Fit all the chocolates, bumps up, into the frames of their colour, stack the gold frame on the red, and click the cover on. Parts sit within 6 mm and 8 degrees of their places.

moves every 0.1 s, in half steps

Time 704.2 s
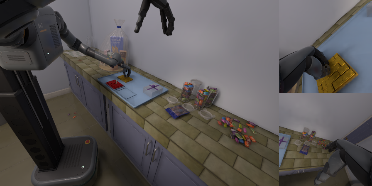C533 R512517379500600500599500517096t517489623i529604624m506605625r482605621e444503305 L479640539500600500423500436014t517467624i525435625m506437625r487460560e372569521

Lt500502500i500498500m500498500
Lt500502500i500498500m500498500
Lt500507500i501494500m500494500r500500501
Lt500512500i501490500m500492500r500500504
Lt500513500i501490500r500500505
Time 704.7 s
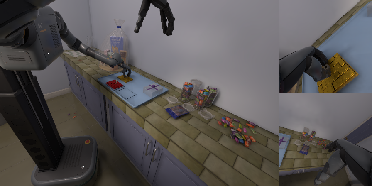C533 R512517379500600500599500517096t517489623i529604624m506605625r482605621e444503305 L479640539500600500423500436029t517475623i526428624m506430625r487460562e372569521

Lt500511500i501492500r500500505
Lt500505500m500498500
L500496500t500501500
L502488501t500498500i500503500m500498499r500500501
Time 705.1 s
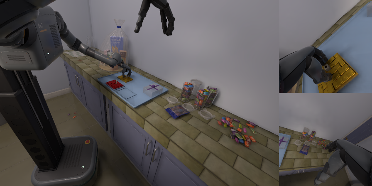C533 R512517379500600500599500517096t517489623i529604624m506605625r482605621e444503305 L479639539500600500423500436040t517481623i526422624m506428625r487460566e372569521

L502478501t500497500i499506500m500500499
L501472498t500503500i500500501m500495500
L500478500t500510500i501492500m500489500
L500486500t500511500i501490500m500488500
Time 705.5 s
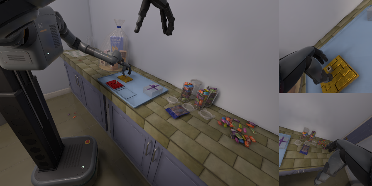C533 R512517379500600500599500517096t517489623i529604624m506605625r482605621e444503305 L479634539500600500423500436049t517486624i527420625m506420624r487460567e371567522

L498486495
L495484490m500497500
L490482481t500502500
L483482470500498500500i500499500
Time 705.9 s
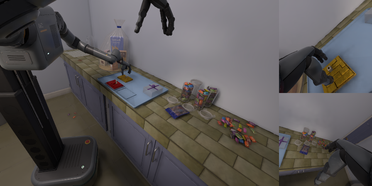C533 R512517379500600500599500517096t517489623i529604624m506605625r482605621e444503305 L477631536500600500423500436059t517491623i527416625m506415624r487460567e369566523

L478486462
L474490454e478496501
L470494447500498500500e475498499
L468498442
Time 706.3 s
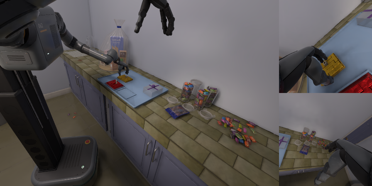C533 R512517379500600500599500517096t517489623i529604624m506605625r482605621e444503305 L471629525501600501424501434060t517492623i527415625m506415624r487460567e364566523

L465500438497498501500
L464502436497496501500
L466506441
L471508451500498500500
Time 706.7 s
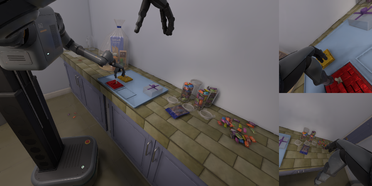C533 R512517379500600500599500517096t517489623i529604624m506605625r482605621e444504305 L464629512501600500426500433060t517492623i527415625m506415624r487460567e358568520

L481514465
L489518479
L495520490
L499520497
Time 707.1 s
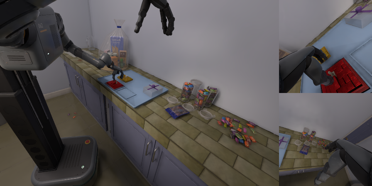C533 R512517379500600500599500517096t517489623i529604624m506605625r482605621e444504305 L462633508500600500426500433060t517492623i527415625m506415624r487460567e356571517

L500514500
L500508500
hold
hold
hold
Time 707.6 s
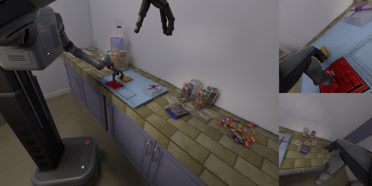C533 R512517379500600500599500517096t517489623i529604624m506605625r482605621e444504305 L462635508500600500426500433060t517492623i527415625m506415624r487460567e356572517

L501502503
L500504506
L499506508
L500508506
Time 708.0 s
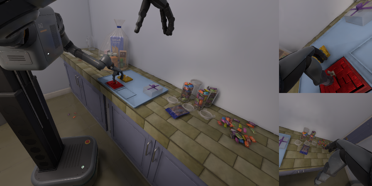C533 R512517379500600500599500517096t517489623i529604624m506605625r482605621e444504305 L462636509500600500426500433060t517492623i527415625m506415624r487460567e356572517

L501510503
L502510501e506500502
L500510500
L500508500
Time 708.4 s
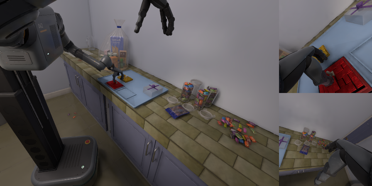C533 R512517379500600500599500517096t517489623i529604624m506605625r482605621e444504305 L462637510501600500426500433061t517493623i527415625m506415624r487460567e357572517

L498512499
L498514499t500498500
L499500502
L499500502
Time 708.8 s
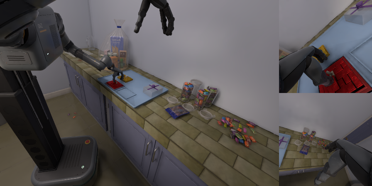C533 R512517379500600500599500517096t517489623i529604624m506605625r482605621e444504305 L462637510500600499426500433061t516492623i527415625m506415624r487460567e357572517

Lt501497501
Lt501498501
hold
L498502499
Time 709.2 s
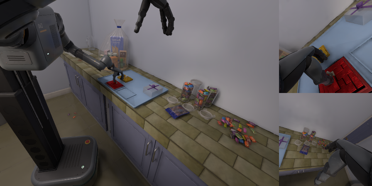C533 R512517379500600500599500517096t517489623i529604624m506605625r482605621e444504305 L462637510500600499426500433060t517492624i527415625m506415624r487460567e357572517

L498504499t500499500
L496504499
hold
L497502497t500499499
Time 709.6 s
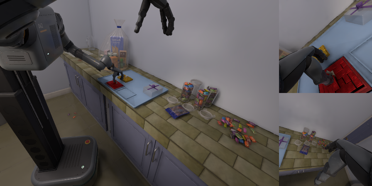C533 R512517379500600500599500517096t517489623i529604624m506605625r482605621e444504305 L462637509500600499426500433059t517491624i527415625m506415624r487460567e357572517

L497504497
L497504497
L497502497t501501500
hold
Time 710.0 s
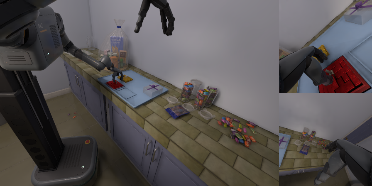C533 R512517379500600500599500517096t517489623i529604624m506605625r482605621e444504305 L461638509500600499426500433059t517490623i527415625m506415624r487460567e356572517

L499502497
Lt500501500
L500502500
L500502500
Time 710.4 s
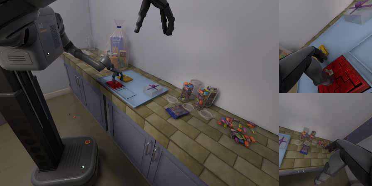C533 R512517379500600500599500517096t517489623i529604624m506605625r482605621e444504305 L461638509500600500426500433060t517491623i527415625m506415624r487460567e356572517

L500504500
hold
L500502500
L501502498
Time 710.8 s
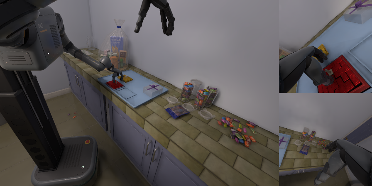C533 R512517379500600500599500517096t517489623i529604624m506605625r482605621e444504305 L461639509500600500426500433060t517491623i527415625m506415624r487460567e356572516

L501504498
L500504500
hold
hold
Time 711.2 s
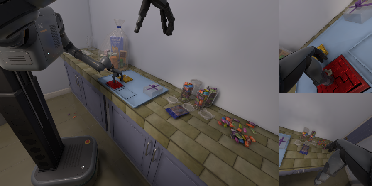C533 R512517379500600500599500517096t517489623i529604624m506605625r482605621e444504305 L461639508500600500426500433060t517491623i527415625m506415624r487460567e357573516

L500492500
L500484500
L500474500
L500468500t499496500i500502500m500503500
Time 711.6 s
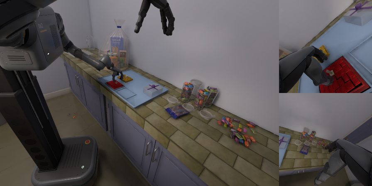C533 R512517379500600500599500517096t517489623i529604624m506605625r482605621e444504305 L461635508500600500426500433060t517491623i527415625m506415624r487460567e356572517

L500474500t499490500i499508500m500508500
L499482502t500487500i499512500m500512500
L502482505t500489500i499512500m500512500
L507480511t500498500i500501500m500501500
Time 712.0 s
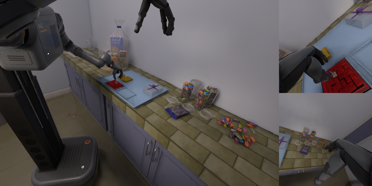C533 R512517379500600500599500517096t517489623i529604624m506605625r482605621e444504305 L461631509500600500426500433036t517479623i526426625m506427624r487460567e356570518

L515480523t501490498i500504499m500504499r500500498
L519486535t500499500i500503500m500502500r500500501
L525494543502502501500t500497500i500504500m500503500r500499500
L528500551t501489498i499508499m500507499r500500498
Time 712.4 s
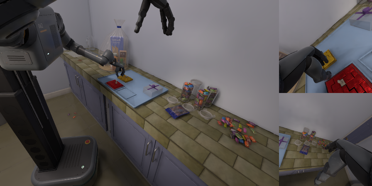C533 R512517379500600500599500517096t517489623i529604624m506605625r482605621e444504305 L466628517500600500425500433028t517475623i526430625m506430624r487459566e359568520

L531504556500502500500t500499500i500502500m500501500r500501500e524486515
L532506558500502500500t500504501i500498500m500499501r500500501
L534504559500502500500
L532506558500502500500
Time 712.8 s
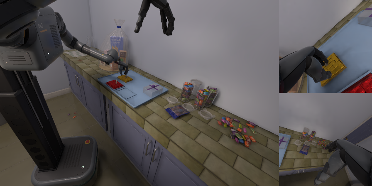C533 R512517379500600500599500517096t517489623i529604624m506605625r482605621e444504305 L474630530500600500424500434029t517476623i526430624m506430625r487460567e364566523

L530508553501502498500
L526512546501502498500
L518518532
L510522521
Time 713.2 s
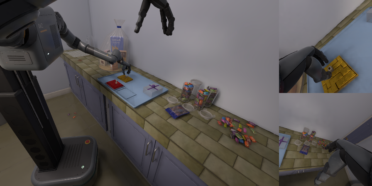C533 R512517379500600500599500517096t517489623i529604624m506605625r482605621e444504305 L479633539500600500424500435029t517476624i526430624m506430625r487459567e370566523

L504522508
L499520502
L500516500
L500510500
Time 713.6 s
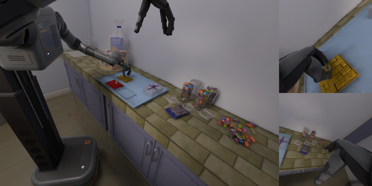C533 R512517379500600500599500517096t517489623i529604624m506605625r482605621e444504305 L479637539500600500424500435029t517476624i526430624m506430625r487459567e371568522

hold
hold
hold
L500506500
L501512498
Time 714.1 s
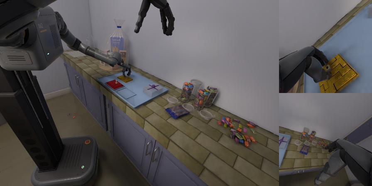C533 R512517379500600500599500517096t517489623i529604624m506605625r482605621e444504305 L479638539500600500424500435029t517476624i526430624m506430625r487459567e371569521

L501512498
L501508498
L501506498
hold
hold
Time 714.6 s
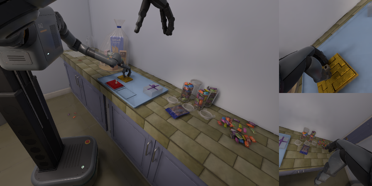C533 R512517379500600500599500517096t517489623i529604624m506605625r482605621e444504305 L479640539500600500424500435029t517476624i526430624m506430625r487459567e372570521

Lt500497500i500502500m500503500
Lt500495500i500504500m500505500
Lm500505500
Lt500495500i500504500m500506500
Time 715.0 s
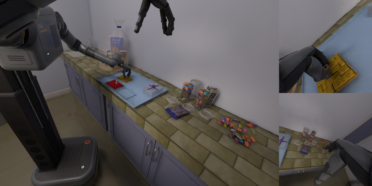C533 R512517379500600500599500517096t517489623i529604624m506605625r482605621e444504305 L479640539500600500424500435023t517474624i525433624m506434625r487459567e372570521

Lt500495500i500504500m500506500
Lt500495500i500504500m500506500
Lt500493499i500499500m500500499
Lt500493499i500499500
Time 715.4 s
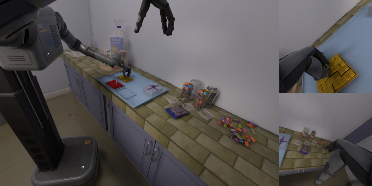C533 R512517379500600500599500517096t517489623i529604624m506605625r482605621e444504305 L479640539500600500424500435016t517470624i525436625m506438625r487459567e372570521

Lt500494500
hold
Lt500496498i500503499m500504499
Lt501487495i499508498m500509497r500500497
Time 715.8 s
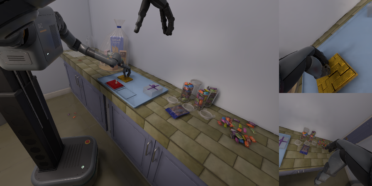C533 R512517379500600500599500517096t517489623i529604624m506605625r482605621e444504305 L479639539500600500424500435014t517466624i525435625m506436625r487459567e372570521

Lt503478491i499512497m500513495
Lt503476490i499512496r500500497
Lt503476490m500512495r500500497
Lr500500497
